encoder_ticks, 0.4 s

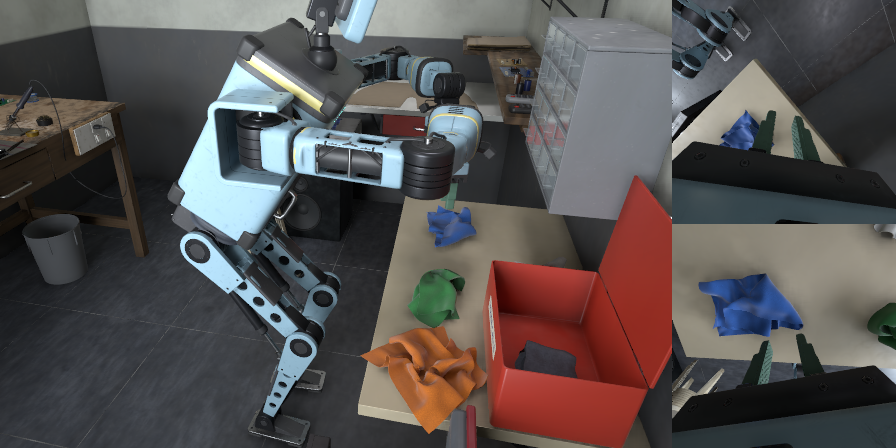R joints 121 15 -90 100 -90 90 69, 457 0 121, -1 1 -100, 29 -96 -1, 35. L joints 125 65 -93 123 94 -84 7, 431 271 131, 1 -11 -99, 79 61 -6, 24. Torso joints 340. Base. Camera 430 -1146 672, -19 85 -49, 97 22 0
3424,2214,1027,3188,1020,3067,2829,35,3471,2784,990,3453,3118,1094,2123,24,340,0,0,2048

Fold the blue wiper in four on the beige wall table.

3424,2238,1008,3216,1011,3037,2671,35,3459,2700,961,3483,3076,1133,2105,24,338,0,0,2048
